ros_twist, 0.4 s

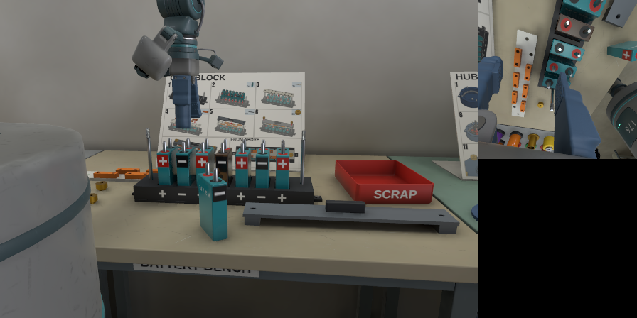R 476 -248 964, -4 2 -100, -97 24 4, 83. Base. Camera -311 -275 1079, 96 -11 -25, -12 -99 -1

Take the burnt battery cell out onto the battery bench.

twist: {linear: {x: -0.142, y: -0.159, z: -0.024}, angular: {x: -0.02, y: -0.09, z: 0.00}}
gripper: {position: 0.083}
cmd_vel: {linear: {x: 0.000, y: 0.000}, angular: {z: 0.000}}
